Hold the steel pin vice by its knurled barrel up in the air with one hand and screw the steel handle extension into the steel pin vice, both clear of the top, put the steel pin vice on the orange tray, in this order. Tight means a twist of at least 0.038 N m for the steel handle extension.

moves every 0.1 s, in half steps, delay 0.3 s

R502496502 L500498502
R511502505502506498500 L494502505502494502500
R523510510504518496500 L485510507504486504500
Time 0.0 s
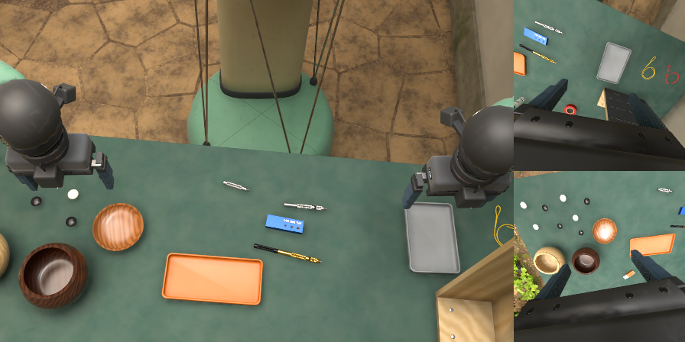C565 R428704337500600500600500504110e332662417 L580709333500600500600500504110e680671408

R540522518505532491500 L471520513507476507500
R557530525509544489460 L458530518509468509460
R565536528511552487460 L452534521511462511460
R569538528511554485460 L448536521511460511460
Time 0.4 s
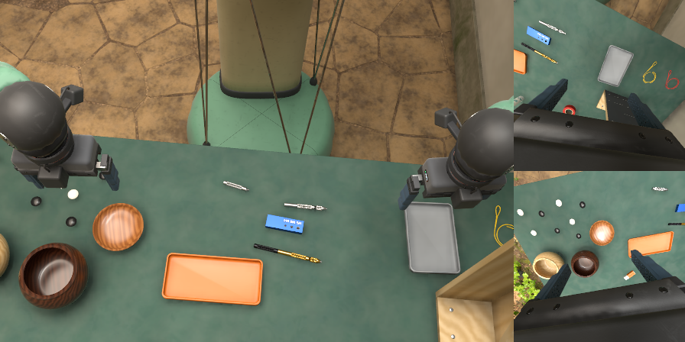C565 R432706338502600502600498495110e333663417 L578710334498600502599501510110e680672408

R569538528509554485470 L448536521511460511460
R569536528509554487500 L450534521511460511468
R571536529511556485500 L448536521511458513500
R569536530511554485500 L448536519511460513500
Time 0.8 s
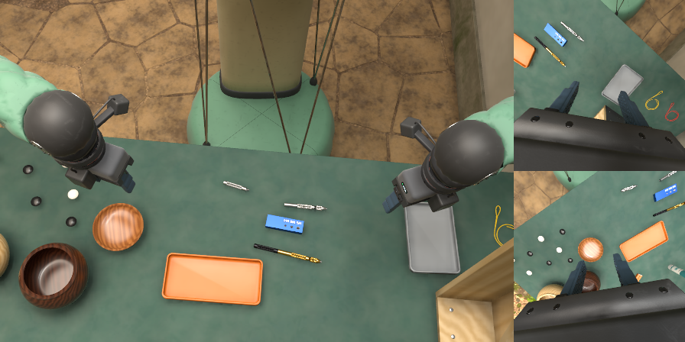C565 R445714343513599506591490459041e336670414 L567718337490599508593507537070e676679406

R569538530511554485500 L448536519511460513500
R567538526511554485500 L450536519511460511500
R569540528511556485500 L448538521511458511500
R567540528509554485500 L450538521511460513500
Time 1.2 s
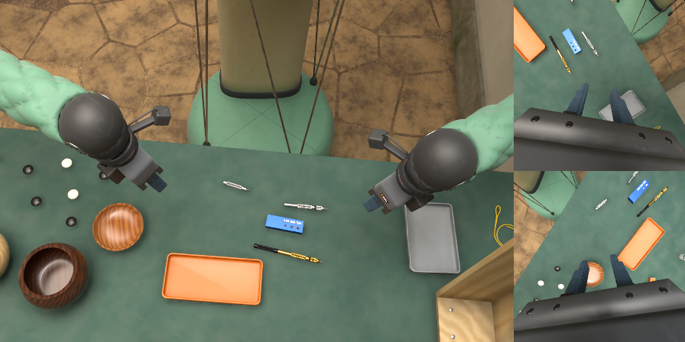C565 R459722348525597506567487427040e339679414 L556726341478597512577509563040e672687406

R569542530509554485500 L450540521511460513500
R569544528511554485500 L448540521511460511500
R569546528511556485500 L448542519511460511500
R569550528511554487500 L450546519511460513500
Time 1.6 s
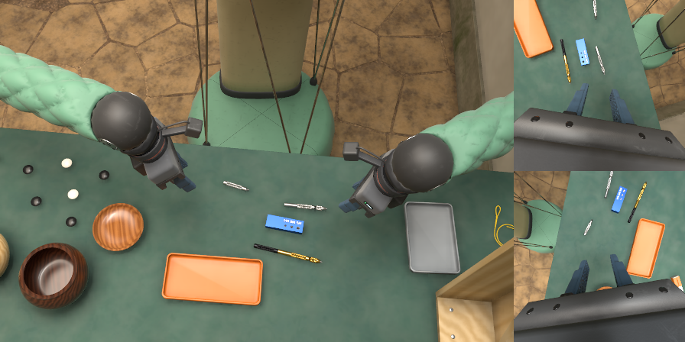C565 R473731353537593500532488406040e343689415 L546734345467594512555508583040e668696408

R567560528509552487500 L452554519511460513500
R561572524509548487500 L456562518509464511500
R546566520507538489500 L467556513507474507500
R529550513503524494500 L479540510504484504500
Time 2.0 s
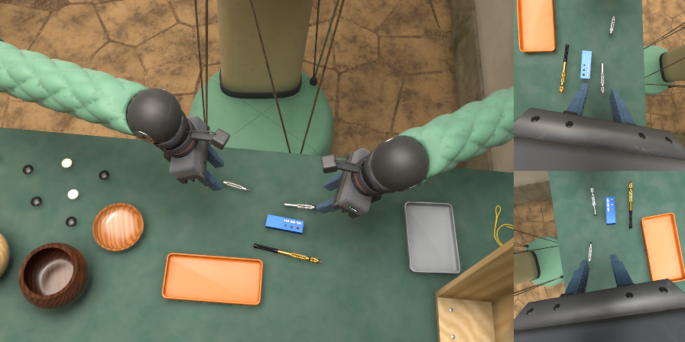C565 R487742358545589492492494400040e349702418 L535744349456589509528504596040e664705412

R515528507500514498500 L488522505502492502500
R506512503
R500500502
hold
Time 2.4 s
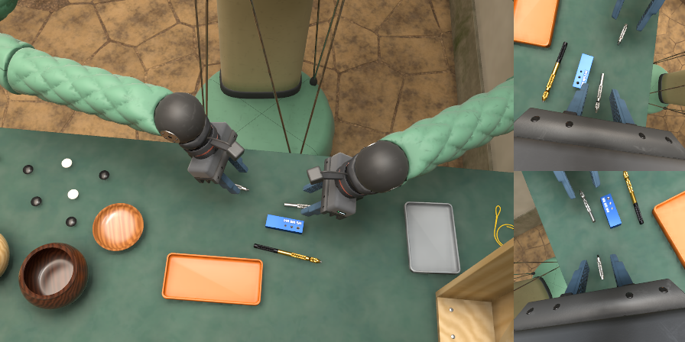C565 R496754362547587484469500405040e357715425 L528755351451587506511500599040e660714417

hold
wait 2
R500496502 L502494502
hold
hold
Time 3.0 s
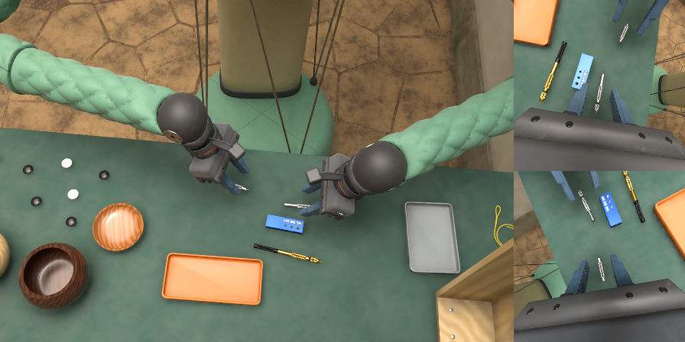C565 R496755362547587483467499405040e357717426 L528755351451587506511500599040e660715418

L500498504
hold
R500498504500500498482 L500500502500498500482
R500502504 L498504504
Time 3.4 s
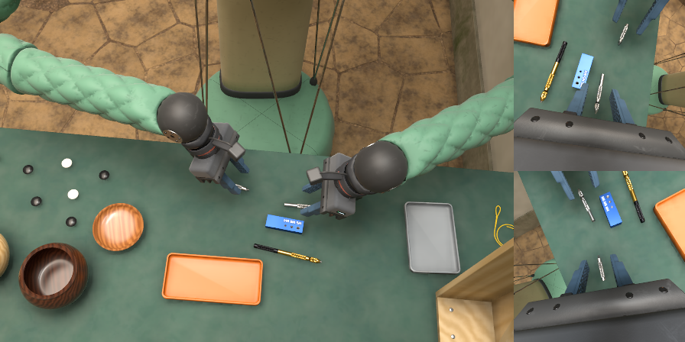C565 R496755362547587483467499405040e357717426 L528755351451587505511500599040e660714418

R499510506502498500500 L497510506
R497520506e500498498 L497520508
R497524506500498500500 L497526508498498500500
R499526506 L499526506
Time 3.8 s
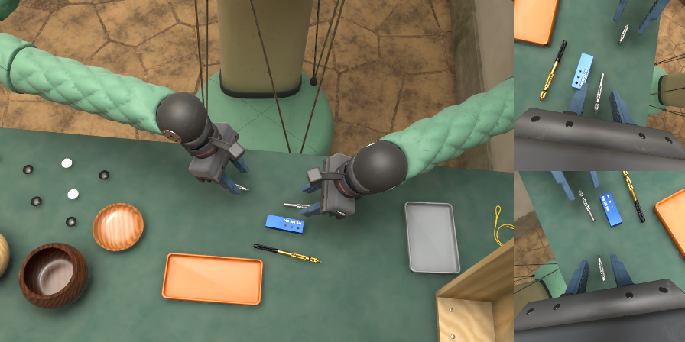C565 R496755362548586483467500405037e357717426 L528755352451587505510500600040e660715418

R501524506 L499524506
R500518504 L500518504
R500514502 L500514502
R500508500 L502508500
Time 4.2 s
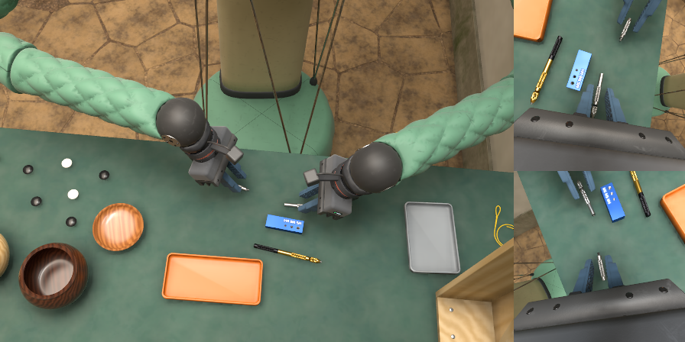C565 R495760363548587485469500405022e356717427 L528761353451587504509500600022e660717420

R500504500 L500506502
hold
R500498502500500500478 L500498502500500500478
hold
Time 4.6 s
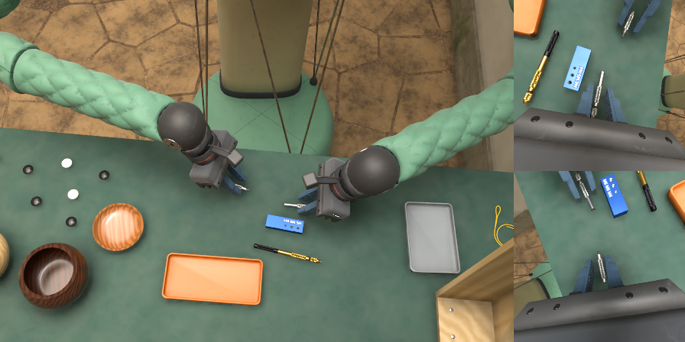C565 R495764363548587485469500405022e357718428 L528764353451587504509500600022e659718421

hold
hold
hold
hold
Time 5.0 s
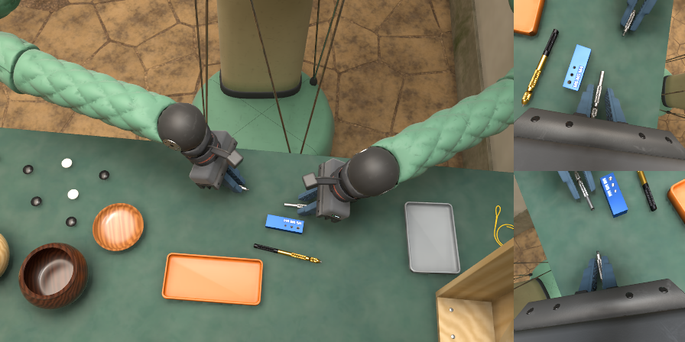C565 R495764363548587485469500405008e357718428 L528764353451587504509500600021e659718421

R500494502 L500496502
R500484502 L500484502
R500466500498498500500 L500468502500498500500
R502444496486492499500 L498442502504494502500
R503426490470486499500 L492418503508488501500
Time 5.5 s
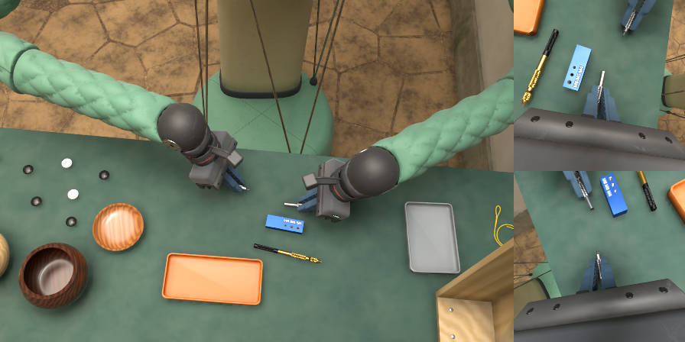C565 R495764363548587485469500405008e357718428 L528764353451587504509500600008e659718421

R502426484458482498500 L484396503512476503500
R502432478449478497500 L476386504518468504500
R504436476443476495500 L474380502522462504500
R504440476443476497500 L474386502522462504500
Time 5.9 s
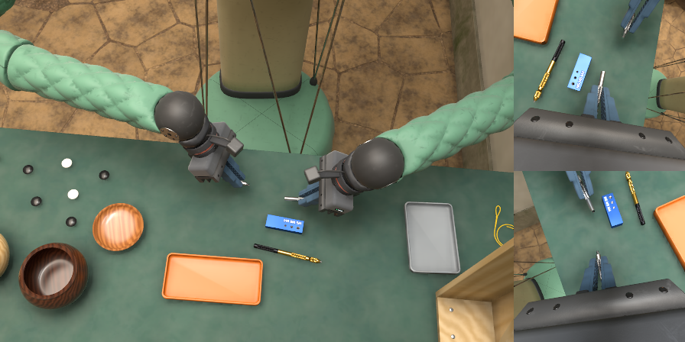C565 R495754362549584478474490404008e355715427 L527754353450587504504498600008e660715419

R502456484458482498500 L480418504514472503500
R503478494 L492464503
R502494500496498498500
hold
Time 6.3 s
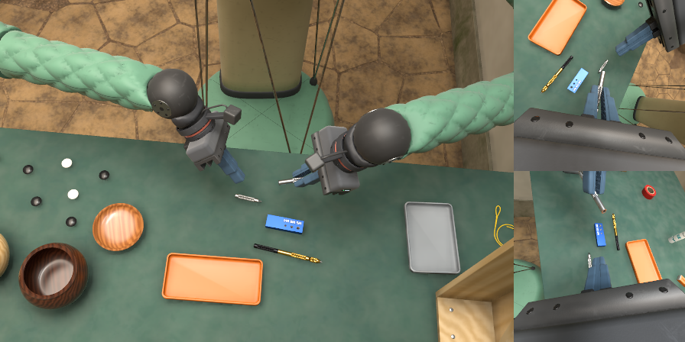C565 R496741356556571457489455411000e350711430 L522730353447585503479483596008e657713412

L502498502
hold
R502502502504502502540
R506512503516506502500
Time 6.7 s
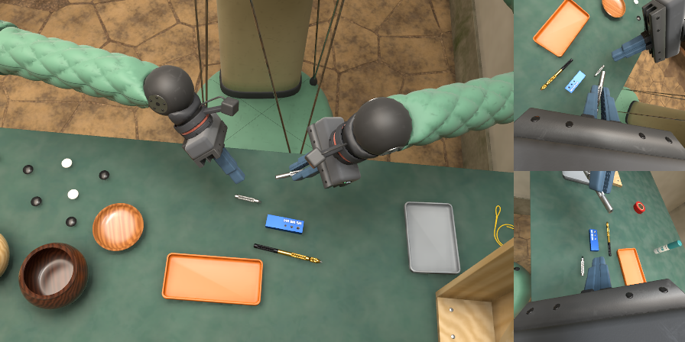C565 R496738355558567453492447415000e349710430 L521726353447584503474481595008e656713411

R512528503530510503500
R518542502545514504500
R522550502553516505500
R522548502555518505500
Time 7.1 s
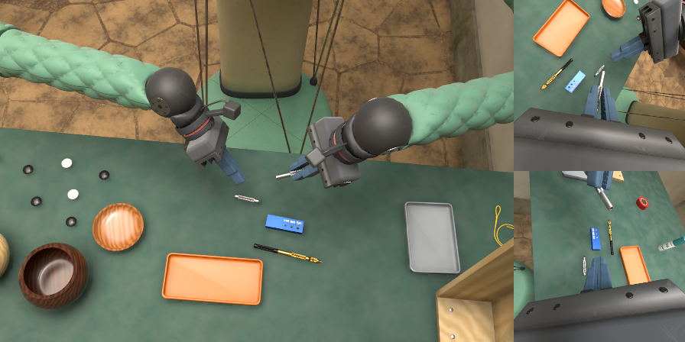C565 R497740355556571457490454412010e350710429 L521726353447585502474481595008e656713411

R518542504547516506500
R512528503532510503500
R507516505520506502500
R502506504
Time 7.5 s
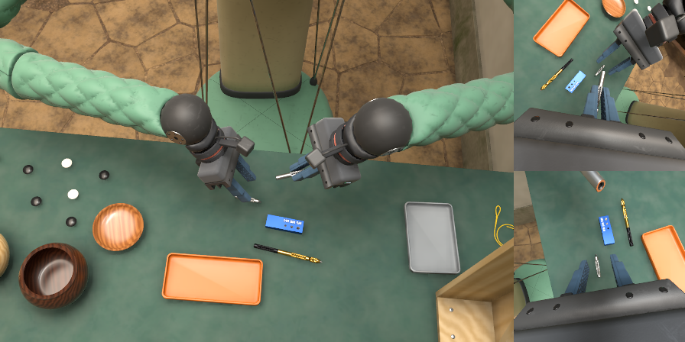C565 R501751355550584479480488403040e359716421 L521726353447584503474481595008e656713411

hold
hold
hold
R498504502500500500482
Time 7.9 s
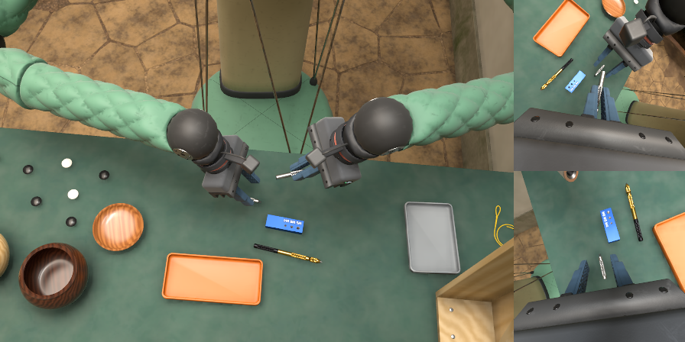C565 R502754356549587488476500403040e363718418 L521726353447584502474481595008e656713411

R498512502500498500500
R498520502
R498526502500498500500
R498528502500498500500
R500524502
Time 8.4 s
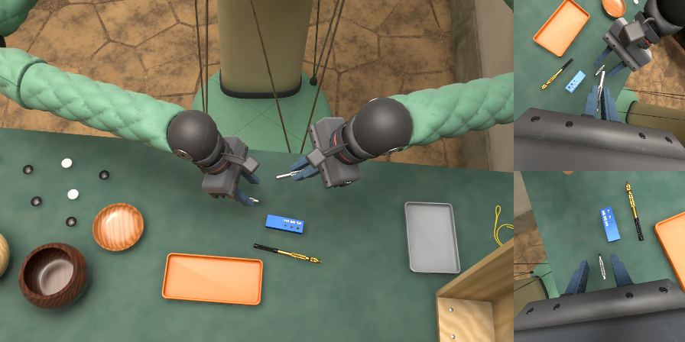C565 R502756356549587488476500403039e363719419 L521726353447584503474481595008e656713411

R500520502
R500516502
R500510502
R500504502
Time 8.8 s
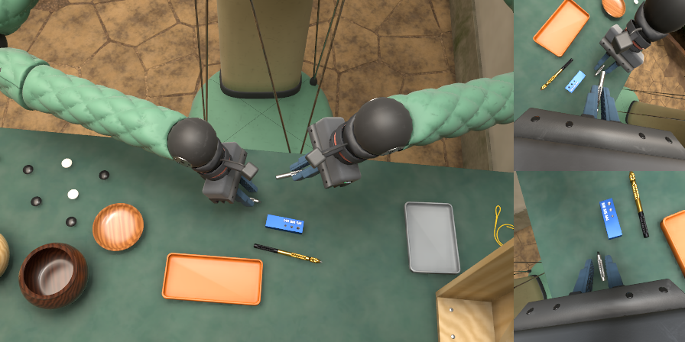C565 R502762356549587489478500403022e363720420 L521726353447584503474481595008e656713411

R500500502
R500498502500500500478
hold
hold
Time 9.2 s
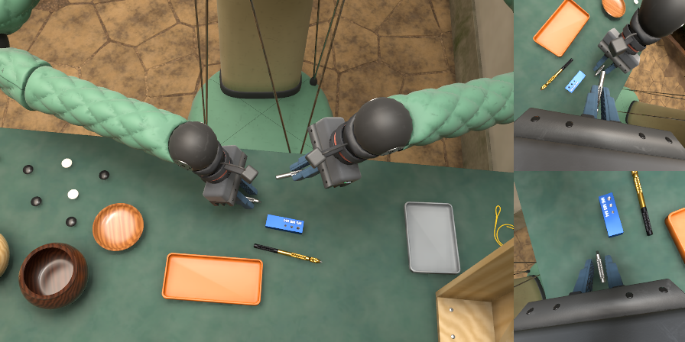C565 R502764356549587489478500403022e364721421 L521726353447584503474481595008e656713411

hold
hold
hold
R500496502
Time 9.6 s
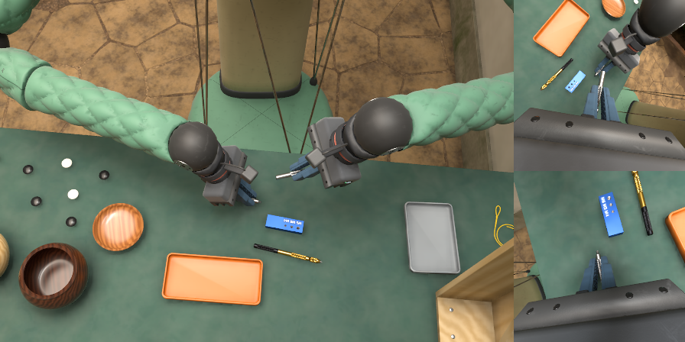C565 R502765356549587489478500403008e364721421 L521726353447584503474481595008e656713411

R500484502 L498494502
R500468500498498500500 L498490502500498500500
R500446498486494499500 L498486502502496500500
R497428494472490499500 L498482502504494502500
R495424490459484496500 L496476502504494502500
R495430486451480495500e467470507 L494474503504492502500
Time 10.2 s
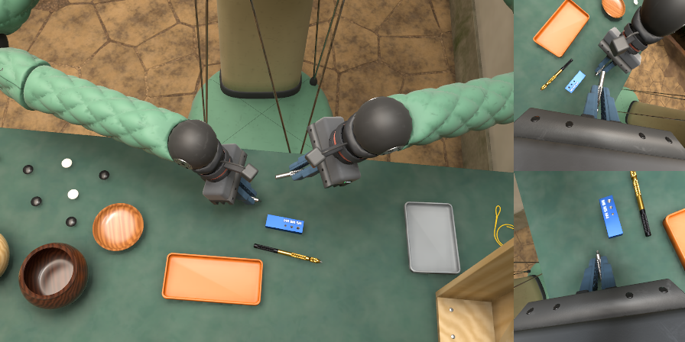C565 R502762356549587489478500402008e363720420 L521725353447584502474481594008e656713411

R495436486445478495500e465472515 L494472503504492500500
R493440487443478495500e466476521 L494474503504492500500
R493440487445480493500e468478525 L494474503504494502500
R495440486445480493500 L496478502504494502500
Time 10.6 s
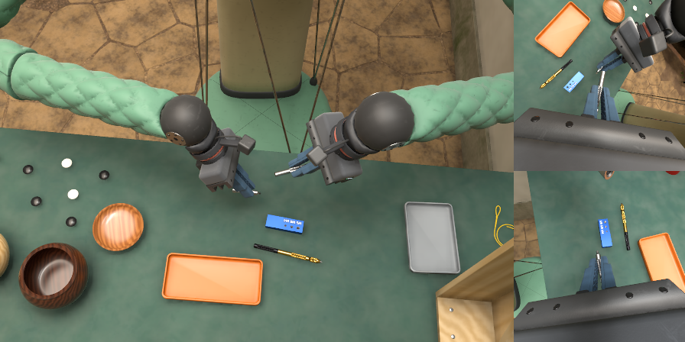C565 R501747353553580472488474404008e358715421 L520721353446584502469478592008e656712409

R495440486445478495500 L498484502
R497440486443478495500 L500490502500498500500
R499440488443478493500e488506541 L500494502500498500500
R503440492445478493500e503532554
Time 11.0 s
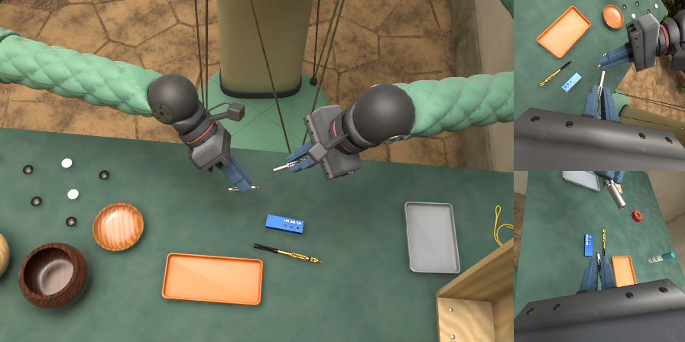C565 R499735350561563452500439421008e351709426 L519716354445584502465475590008e654712407

R514446497449480495500e519550550
R524452500457484496500e529552533
R526466504468490497500e530544519
R522478504480494498500e523532508
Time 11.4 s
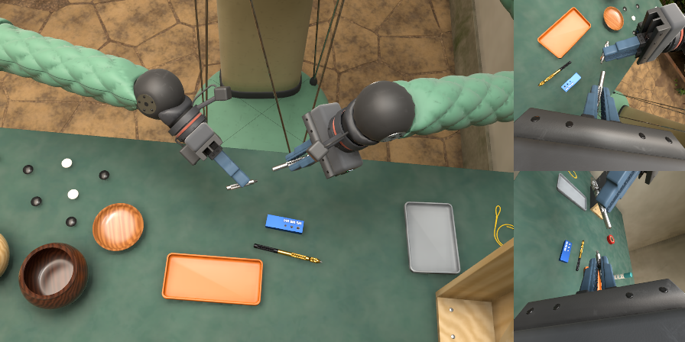C565 R499723347572539442509413452008e347710435 L518716354445584502464474590008e654711407

R515490505490496499500e514518501 L502498502
R506494503e508506495
R502496502500500498500e501500494
Re501498492
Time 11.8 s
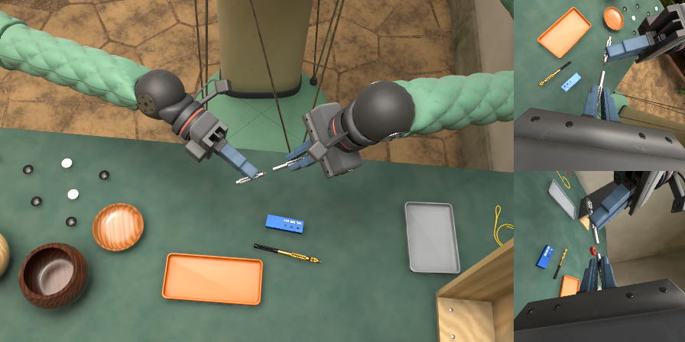C565 R503716347577524441510404475008e352718441 L518716354445584502464474590008e654711407

hold
hold
R505498506500502500500e513516505
R509498509502504498500e524532516
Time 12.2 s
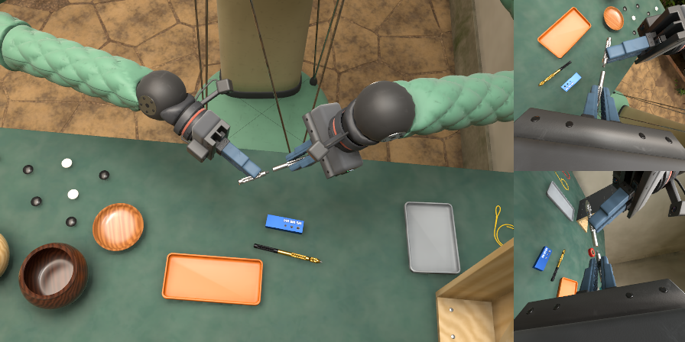C565 R504716347578522441509403476008e352719442 L519716354445584502464474590008e654711407

R511498509e526534516
R509498507e521526508
R509498505e516520504
R506498503502500500500e516518502
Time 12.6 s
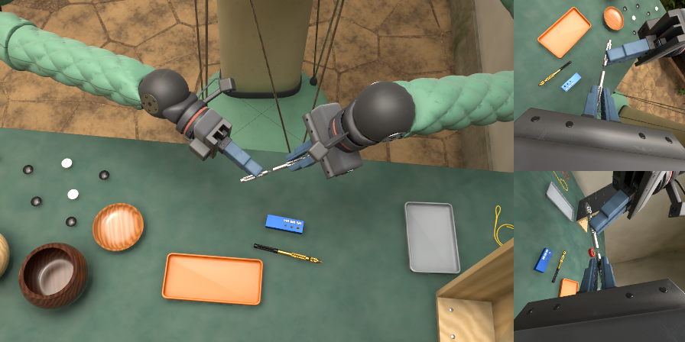C565 R505716348577522440508404475008e355722444 L519716354445584502463474589008e654711407

R504496504515500507500e512504481
R504498504529500511500
R504496504536498515500
R504498502538498515500
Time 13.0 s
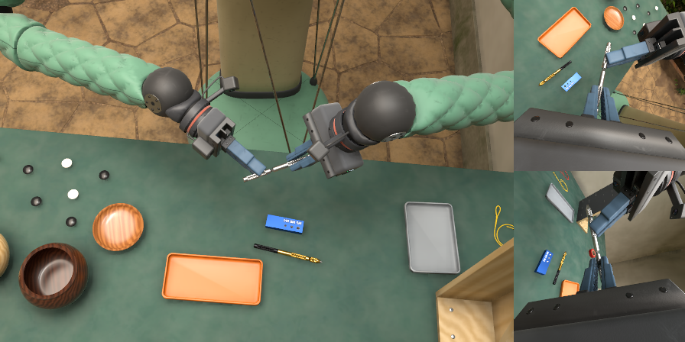C565 R506716349577523440508404473008e358727446 L519716354446584502463474590008e654711407

R502496502540498514500
R502496504540500514500
R502496504540500516500
R504496504540498516500
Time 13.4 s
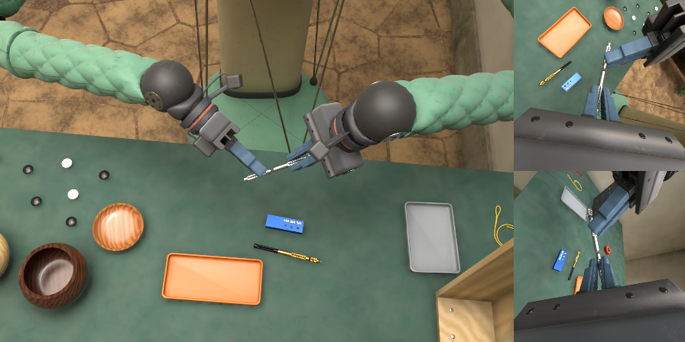C565 R506716349574545449518415451008e358723436 L519716353445584502463474589008e654711407

R504496502538498515500
R502496504538500515500
R502496504538500515500
R504496504538498515500
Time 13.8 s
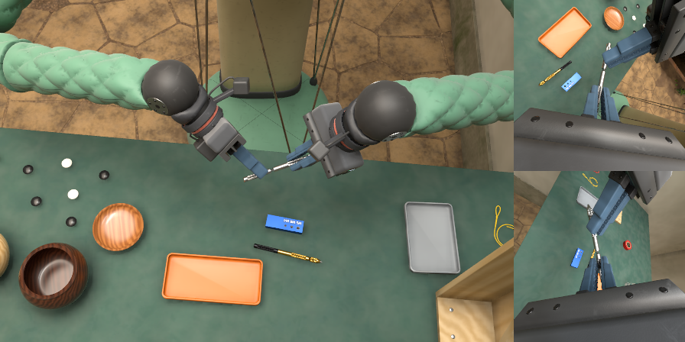C565 R506716349568565465527435429008e360718422 L519715354445584502463474589008e654711407

R504496502540498514500e526470431
R502496502540500514500
R502496502538500515500
R502496504538500517500
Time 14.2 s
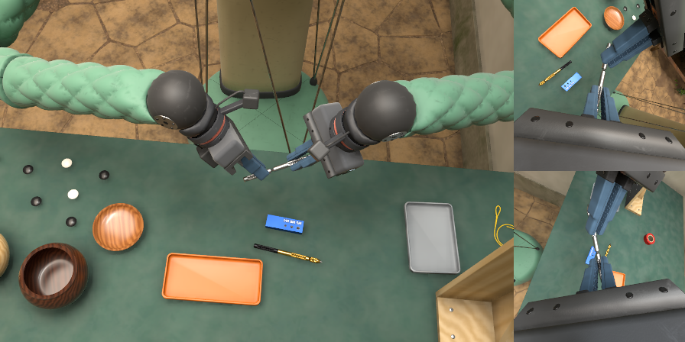C565 R506716349560579485533459415008e365714410 L519716354446584502463474589008e654711407

R502496504540500516500
R502496504540500514500
R502498502538500515500
R502496502538500515500
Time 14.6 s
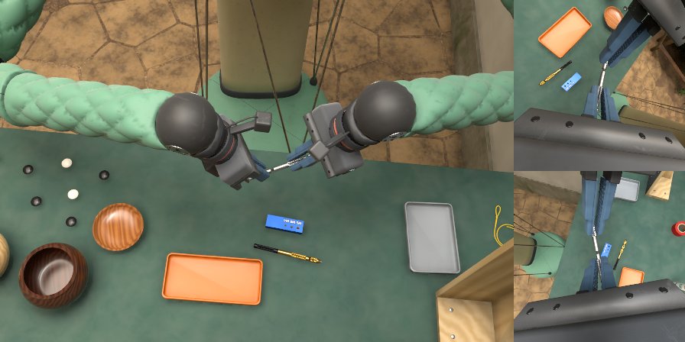C565 R506716349551586509536488408008e370709398 L519715354446584502463475589008e654711407

R502498502538500515500
R502498504538500515500
R502498504540500516500e537488462
R502496504540500516500e526470457
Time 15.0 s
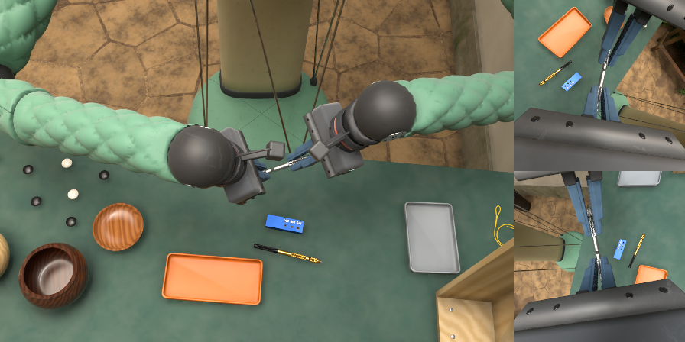C565 R506716349542585532536517408008e378708390 L519716354446584502463475589008e654711407

R502496502540500514500e520460456
R502498502538500515500e514450454
R500498502538500515500e518452456
R500496504538500517500e520454458
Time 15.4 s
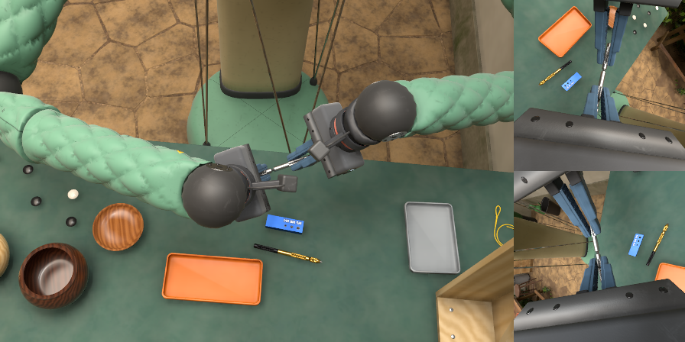C565 R506716349532577555533546417008e383704383 L519716354446584502463474589008e654711407

R500498504538500517500e524462462
R502498502538500515500e525464464
R502498502540500514500e527470467
R500498504538500517500e532482473
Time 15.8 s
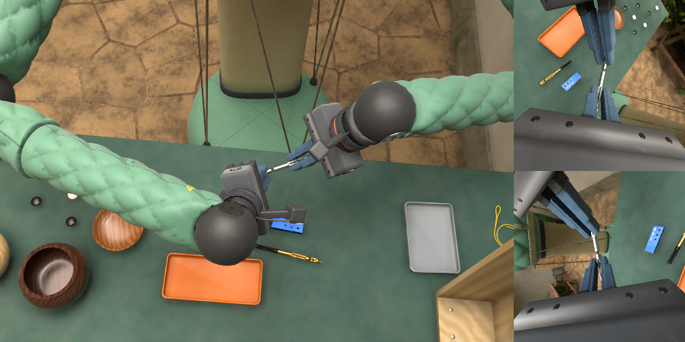C565 R506716349524562575527569433008e385695375 L519716354446584502463474589008e654711407

R500498504538500517500e532480473
R500498504538500517500e532484475
R500498504538500517500
R500498504538500515500
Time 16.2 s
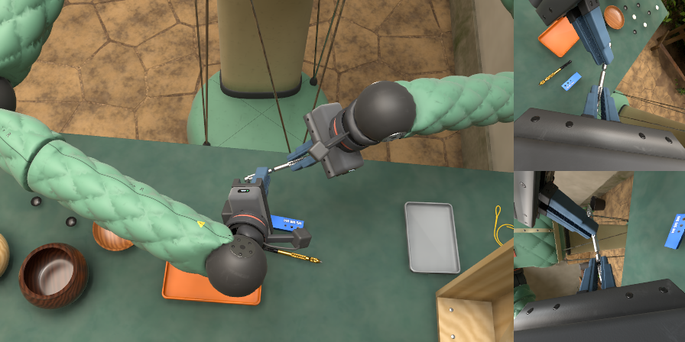C565 R506716349518541589519588456008e389688369 L519716354446584502463474589008e654711407

R500498504538500515500
R500498504538500517500
R500498504538500517500
R500500504536500515500
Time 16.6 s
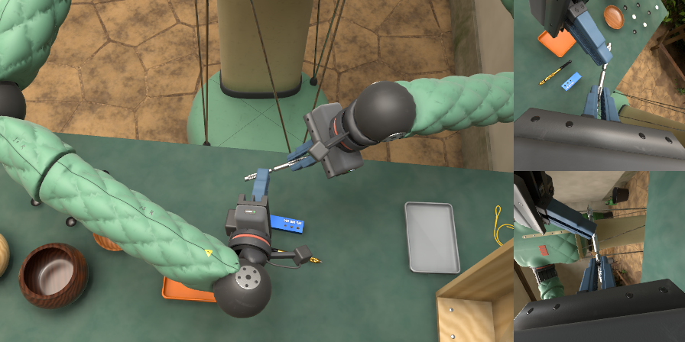C565 R506716349515517597509598481008e394688366 L519716354446584502464474590008e654711407

R496498502523500510500
R492498501
R492498501
hold
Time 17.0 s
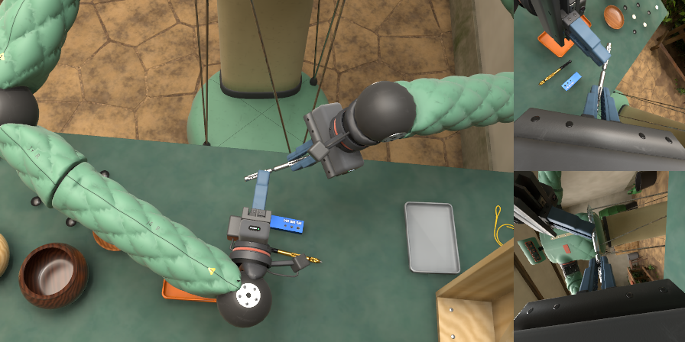C565 R506716349514493599499600507008e397692366 L519716354446584502464474590008e654711407

hold
R498498502
R500498502500500500513
hold
R500498502
hold
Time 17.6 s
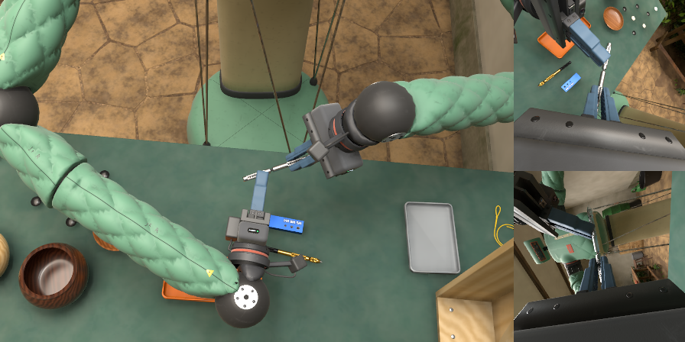C565 R506716348514492599498600509008e397693367 L519716354445584502464474590008e654711407

hold
hold
hold
hold
R498498502500502500500
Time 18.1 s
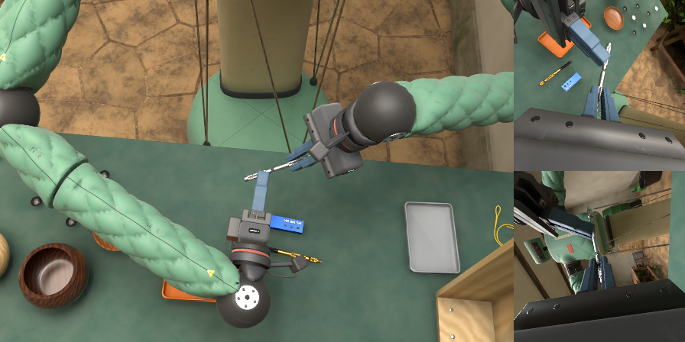C565 R506716348514492599498600509008e398693366 L519716354445584502464474590008e654711407

R496498502500512500500e490496503
R496498502498524502500
R494496501498532504500
R492496501498536504500
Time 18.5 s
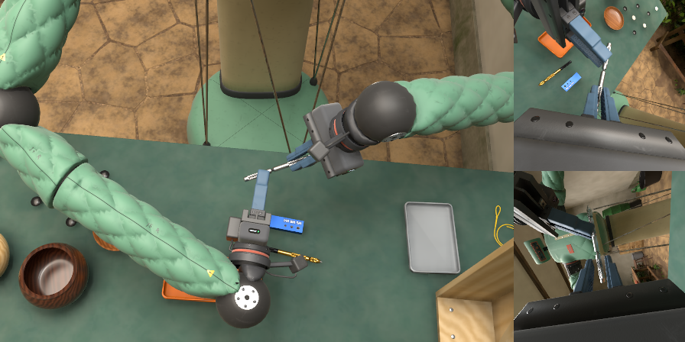C565 R506716348515491599498600509021e397693367 L519716354445584502464474589008e654711407

R492498501498540502500
R494498501498540502500
R496498498498540504500
R496498498500538504500
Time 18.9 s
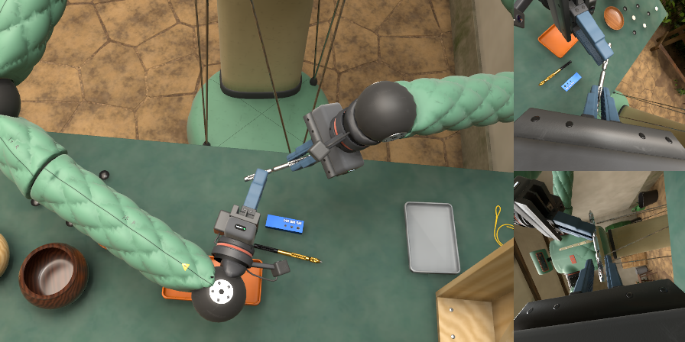C565 R505716348535493594498600509021e387692372 L519716354445584502463474589008e654711407

R496496500500538502500
R496498502498538502500
R494498501498540504500
R494498499498540504500e450494543
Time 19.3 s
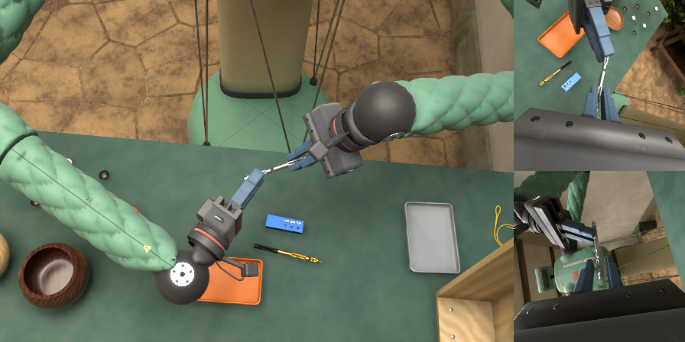C565 R504716348559495580498600508021e375692381 L519716354445584502464474589008e654711407

R496498500500540504500
R496496500500538502500
R496498500498536502500
R498498500492530499500
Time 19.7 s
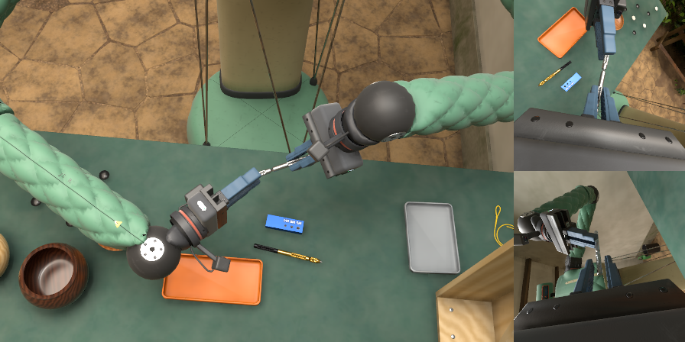C565 R503716348579497561498600508021e363691391 L519716354445584502464474590008e654711407

R500500502458520484500
R502498502419508468500
R502498502398502457500e516552523
R502496502393500456500
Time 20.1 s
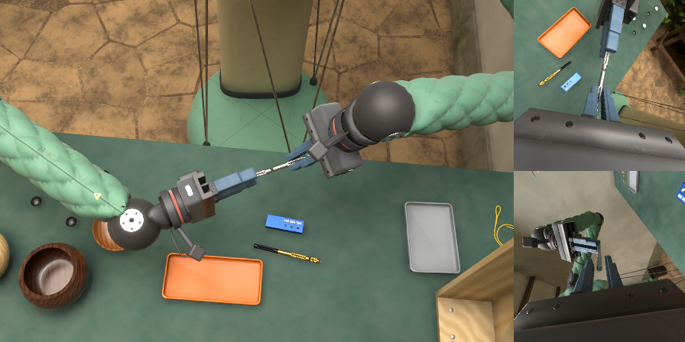C565 R502716347592499540499600506021e354690401 L519716354445584502463474590008e654711407

R502496502391500456500
R502498504391500456500
R500498504393502456500
R502498504391502456500e531558527
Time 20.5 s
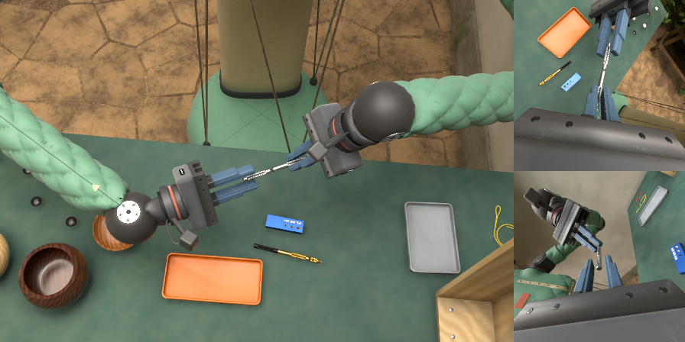C565 R502716347593499537522580445021e355699407 L519716353445584502464474589008e654711407

R502496502394500458500
R502496502394500458500
R502500502391500456500e541560526
R502498502391500456500
